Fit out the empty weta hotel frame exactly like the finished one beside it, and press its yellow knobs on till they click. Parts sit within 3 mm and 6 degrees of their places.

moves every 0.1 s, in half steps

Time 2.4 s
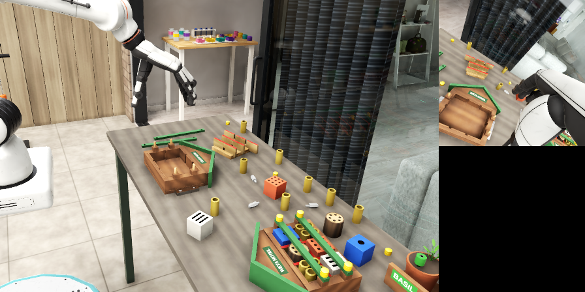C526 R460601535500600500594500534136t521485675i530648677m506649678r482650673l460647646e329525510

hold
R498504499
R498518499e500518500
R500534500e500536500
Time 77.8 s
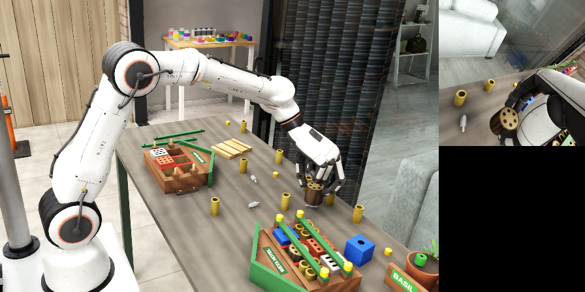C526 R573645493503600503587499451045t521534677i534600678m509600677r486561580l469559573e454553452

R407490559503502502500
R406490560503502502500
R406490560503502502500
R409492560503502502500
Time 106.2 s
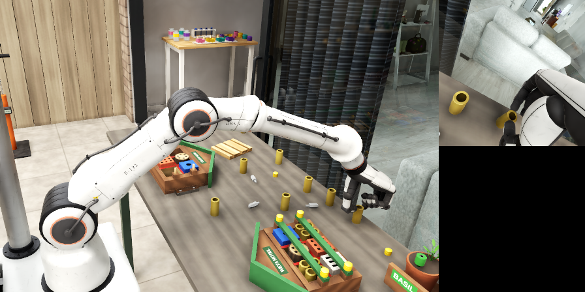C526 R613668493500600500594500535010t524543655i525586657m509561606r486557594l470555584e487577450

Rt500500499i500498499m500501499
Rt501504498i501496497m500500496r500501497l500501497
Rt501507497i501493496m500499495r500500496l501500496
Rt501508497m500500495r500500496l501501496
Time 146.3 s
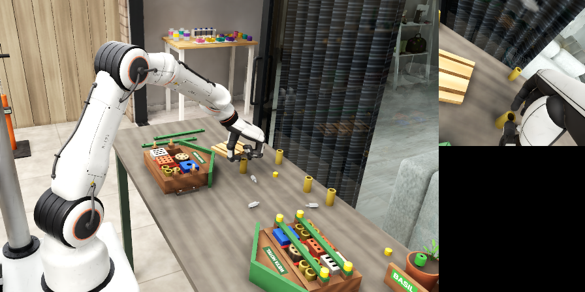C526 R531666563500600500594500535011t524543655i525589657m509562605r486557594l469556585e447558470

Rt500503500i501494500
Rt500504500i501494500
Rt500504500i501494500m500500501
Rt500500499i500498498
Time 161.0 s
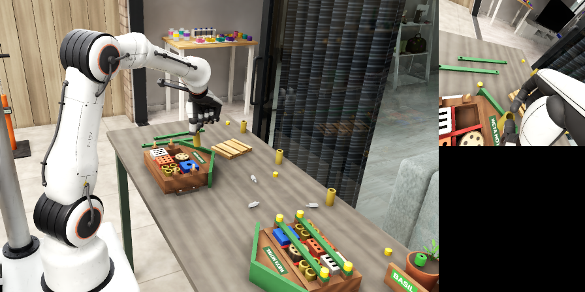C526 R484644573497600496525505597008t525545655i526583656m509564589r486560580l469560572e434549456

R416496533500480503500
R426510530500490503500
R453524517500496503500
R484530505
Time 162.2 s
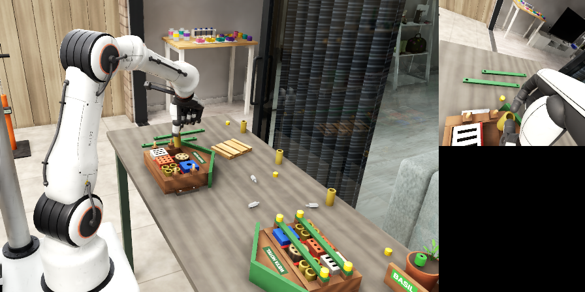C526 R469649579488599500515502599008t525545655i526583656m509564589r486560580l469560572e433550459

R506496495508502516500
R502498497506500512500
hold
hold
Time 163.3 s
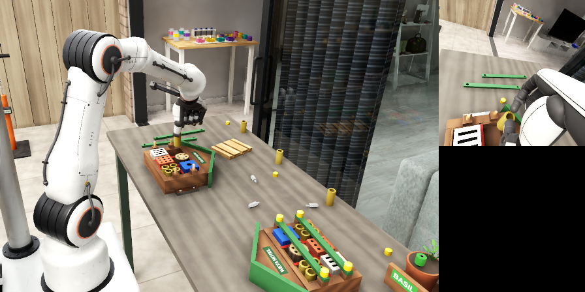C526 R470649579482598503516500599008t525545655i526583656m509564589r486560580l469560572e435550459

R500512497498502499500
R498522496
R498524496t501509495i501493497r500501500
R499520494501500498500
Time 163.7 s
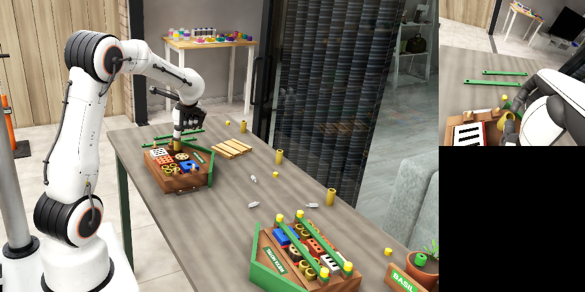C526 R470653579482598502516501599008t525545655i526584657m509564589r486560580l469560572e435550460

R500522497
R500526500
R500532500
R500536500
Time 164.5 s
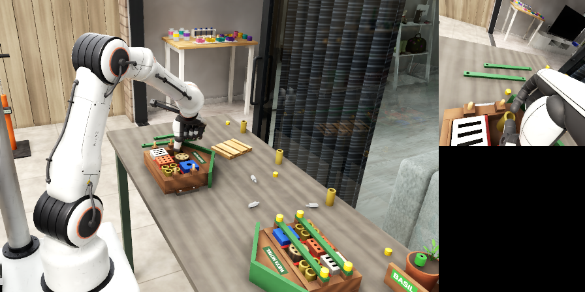C526 R470664580483598503516500599008t525545654i526584657m509564589r486561580l469560572e438552464

hold
Rt500505499i500496499
Rt500500501i500499500
Rt500499500i500501500
Rt500498500i500502500
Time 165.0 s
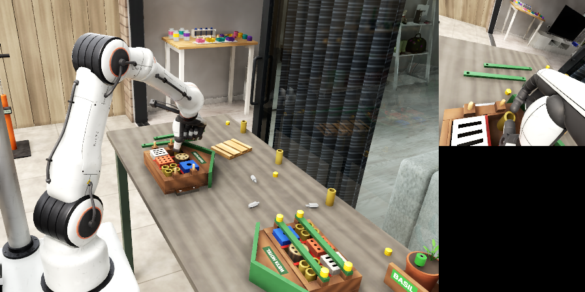C526 R470664580483598503516500599009t525544654i525584657m509564589r486561580l469560572e438552464

Rt500498499i500503500
Rt500497500i500503500
Rt500496500i499507500m500498506r500499502l501497503
Rt500498501m500497510r500497509l500498504
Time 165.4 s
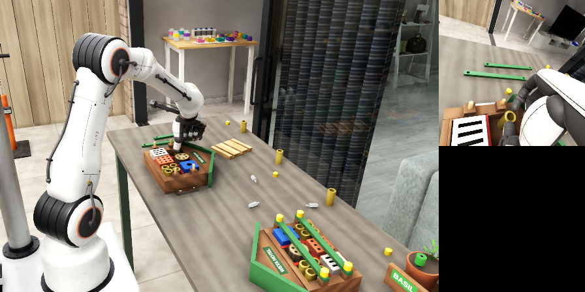C526 R470664580483598503516500599015t525540654i525590657m509563592r486560581l469558574e438552464

Rt499500501m500497511r500499507l501497508
R500498497m499500509r500499504l500499505
Rt500501500m499501506r500500503
Rm500501504l501500502
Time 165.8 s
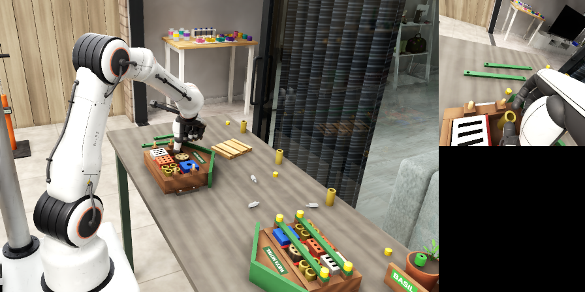C526 R470664579483598503516500599015t524541655i524593657m509562604r486558588l469556580e438552464

Rr500500503l501500502
Rr500500503l501500502
Rr500500503l500500503
R505488494t499494500i499505500
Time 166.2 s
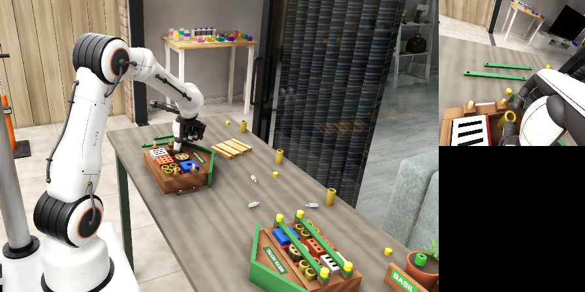C526 R470664579483598502516500599016t524541654i524593657m509562605r486558592l469556583e438552464

R515470489t499492500i499507500r500499502
R534466480500504500500
R555478469498512499500
R574490460498520499500
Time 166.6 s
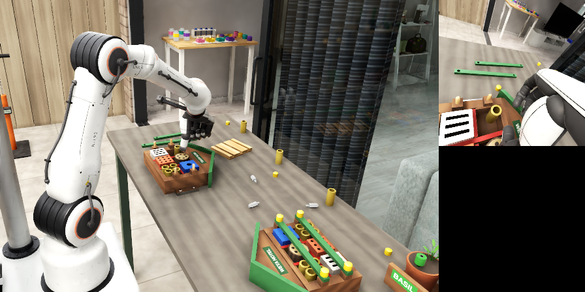C526 R477659576483599503520501598026t523533654i523600657m509562605r486557594l469556584e438551461

R589494453497526498500
R595498448495530496500
R596500447495530496500
R597500445496530495500
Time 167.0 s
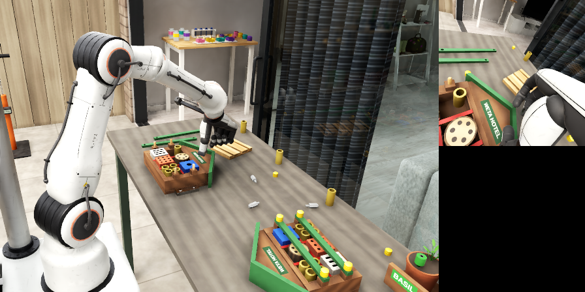C526 R500659564485599504543502590027t523533654i523600657m509562605r486557594l469556584e441551457

R596498447496532495500
R598498448496532495500
R599498446496532495500
R598500448495530494500
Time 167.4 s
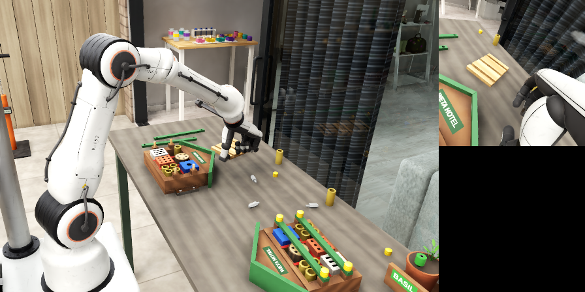C526 R519659555488599506561503579027t523533654i523600657m509562605r486557594l469556584e444551456

R595498448494530495500
R598498448494532495500
R598498448496532495500
R598498448496532495500
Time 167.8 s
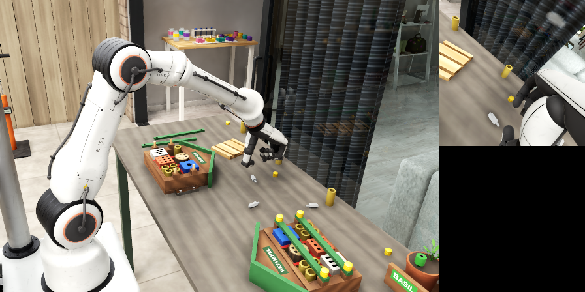C526 R543659543491600505580504560027t523533654i523600657m509562605r486557594l469556584e450553456

R598498448495532494500
R598500448495530494500
R595500448495530494500
R598498448495532494500
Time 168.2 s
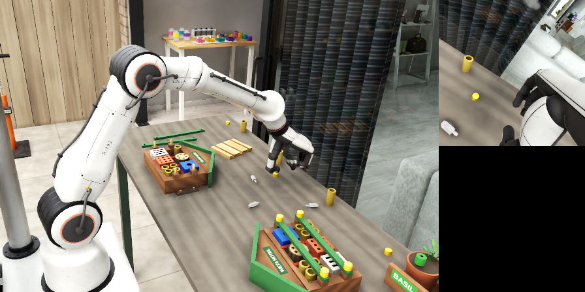C526 R564659532495600503591504540027t523533654i523600657m509562605r486557594l469556584e458557458

R597496449495532494500
R597498449495532494500
R597498449495532494500
R590502452496528495500
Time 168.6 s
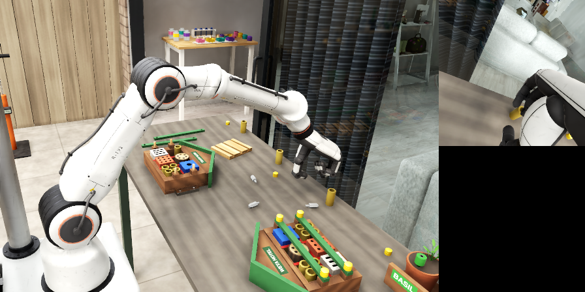C526 R586659521497600501598503517027t523533654i523600657m509562605r486557594l469556584e468564460

R578504458496522495500
R560510469496514495500
R540520480
R520520490
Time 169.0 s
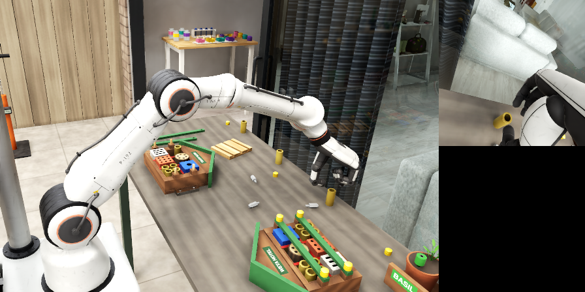C526 R597662515498600500600501509027t523533654i523600657m509562605r486557594l469556584e476570461

R508510496
hold
hold
hold
hold
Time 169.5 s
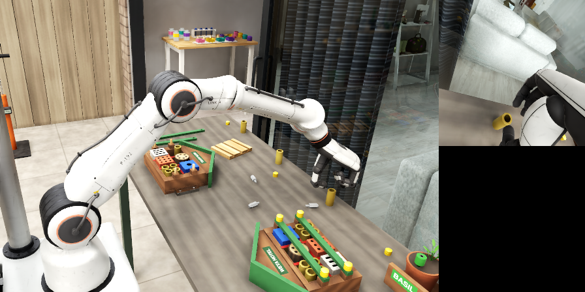C526 R598663515499600500600501509027t523533654i523600657m509562605r486557594l469556584e477571461

hold
R497498500
hold
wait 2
R498510499t501508500i501495500
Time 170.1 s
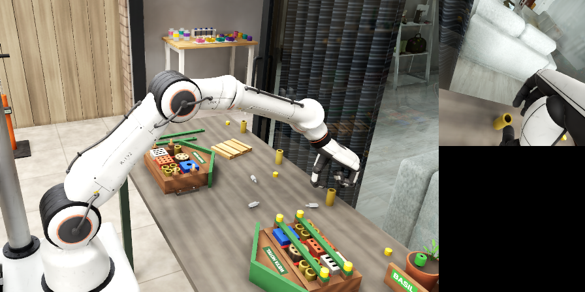C526 R598663515500600500600500509027t523533654i523600657m509562605r486557594l469556584e477571462

R501520498
R501526498i501495500
R500518497501500498500i500495500
R497510498i500495500
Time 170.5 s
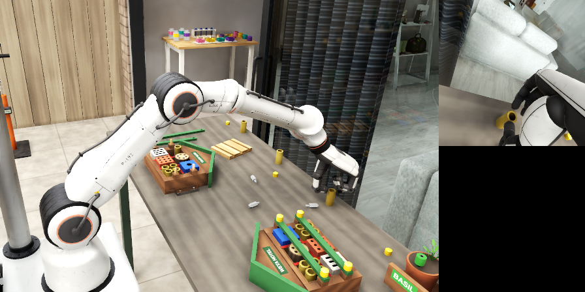C526 R598668515500600500600500509015t524541654i524593657m509562605r486557594l469556584e478572462

Rt500501500i500495500
Rt500502500i501495500
Rt500503500i501495500
Rt500503500i501495500
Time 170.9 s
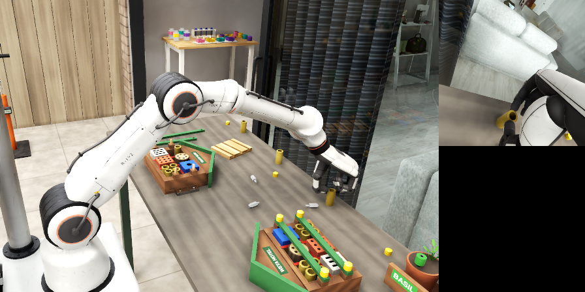C526 R598668515500600500600500509010t524543655i525587657m509562605r486557594l469556584e478572462

Rt499500500i500498500
Rt500502499i500497498m500500499r500500499
Rt501505497i501494496m500500496r500500496l501500497
Rt501509497i501492496m500500495l501501496
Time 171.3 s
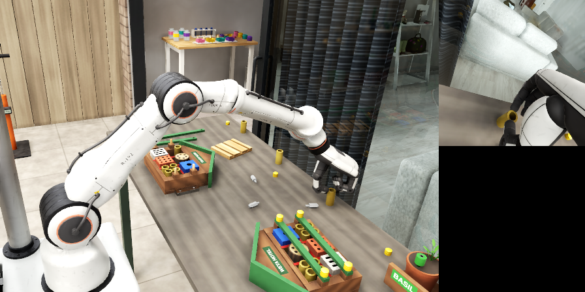C526 R598668515500600500600500509009t525544654i525585656m509562602r486557591l470556582e478572462

Rt501508497m500500495r500500496
Rt500509498i501492497m500500496r500500496l501501496
Ri502491496m500500496r500500496
R497496500m500500496r500501496l500501497
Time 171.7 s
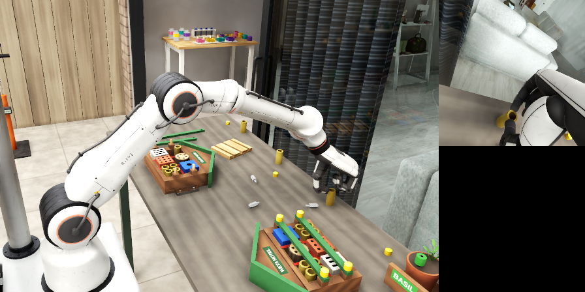C526 R598668515500600500600500509007t524545654i525585657m509562597r486557586l470557578e478572462

R486484505t501508497m500500496r499501496l500501497
R470470510m500500496r499501496l500501497
R445466521500506500500m500500496r499501496l500501497
R422476535499510502500
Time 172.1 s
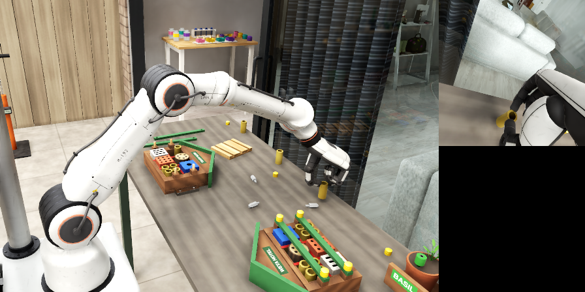C526 R592663518500600501600500507007t525545654i526585657m509562592r486558582l469559574e473568462

R410482541499512502500m500501497r500502498l500501498
R405482542500516503500
R403482541500516503500
R402482542500516503500m500501500r500502499
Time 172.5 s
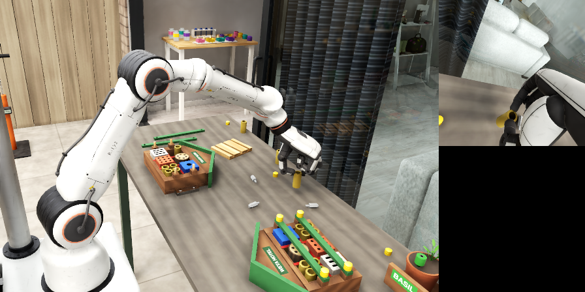C526 R569659528500600501600500495008t525545654i526585657m509563589r486560580l469560573e461561463

R402484542499516504500
R402484542498516503500
R405482542498514503500
R402482542499514504500
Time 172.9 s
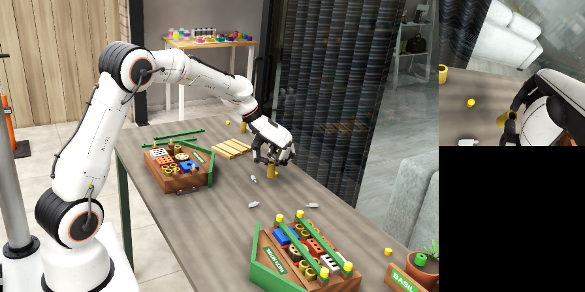C526 R549656537500600501599501483008t525545654i526585657m509564589r486561580l469560572e451557465

R402484542499516504500
R403484541499516504500
R403484541499516504500
R402482542500516503500
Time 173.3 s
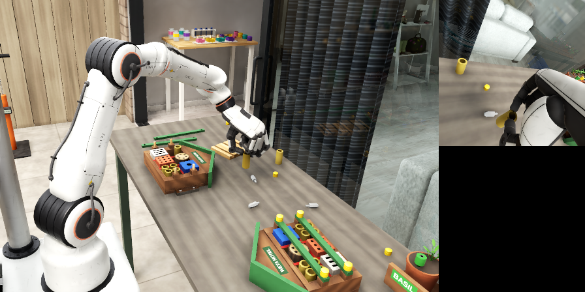C526 R528652546499600501596502471008t525545654i526585657m509564589r486561580l469560572e443555467

R401482544500516503500
R402482542499514504500
R403484541499514504500
R403482541499516504500
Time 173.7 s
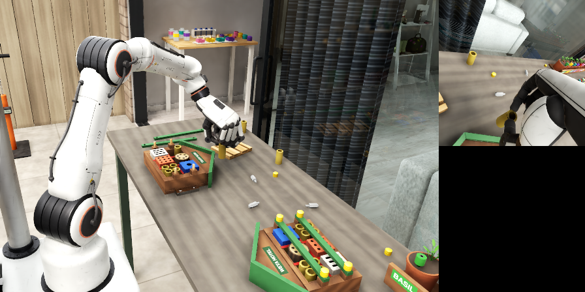C526 R507649556498600502592502461008t525545654i526585657m509564589r486561580l469560572e437555471

R400482541499516504500
R402484542499516504500
R402484542500516503500
R405484542502514504500
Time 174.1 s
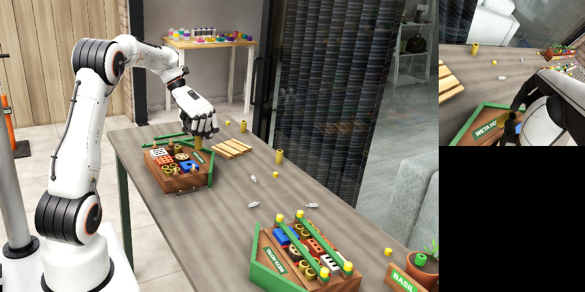C526 R486645565498600502586503450008t525545654i526585657m509564589r486561580l469560572e432558477

R403484541501516506500
R405486542499518504500
R410498538499512504500
R422514532
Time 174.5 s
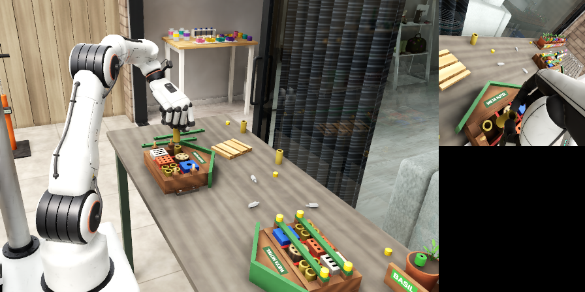C526 R466644573497600502581504441008t525545654i526585657m509564589r486561580l469560572e427562485

R453528520500502503500
R481534509
R498524499
hold
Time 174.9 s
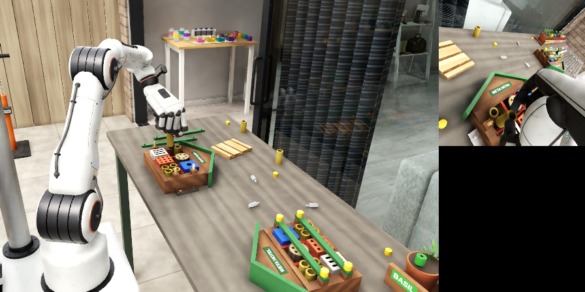C526 R462649575496600502580505440008t525545654i526585657m509564589r486561580l469560572e425565488

R500498497
hold
R500500497
R496510495497498498500
R495520494493498492500
